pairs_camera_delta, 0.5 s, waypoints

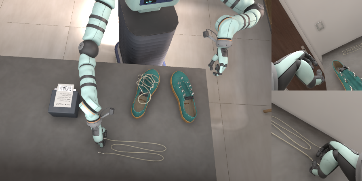R -141 226 990, 25 40 88, -11 91 -39, 7, tips 14 26 90, 15 54 92, 5 37 62. L 336 -79 938, -31 69 65, -23 -72 66, 7, tips 15 -25 90, 15 -54 92, 5 -36 62. Base. Camera 1014, 6 -39 -92

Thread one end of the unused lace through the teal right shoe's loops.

R: position x=-1 y=+4 z=+14 rotation rx=+0.1 ry=-0.2 rz=-0.5 grip=+1 thumb thumb_x=+0 thumb_y=-1 thumb_z=+0 index index_x=+0 index_y=+1 index_z=+0 middle middle_x=+0 middle_y=+0 middle_z=+0 | L: position x=+0 y=+0 z=+0 rotation rx=+0.0 ry=-0.1 rz=+0.0 grip=-1 index index_x=+0 index_y=+0 index_z=+0 middle middle_x=+0 middle_y=+0 middle_z=-1 | base forward=+0 left=+0 turn_left=+0.0
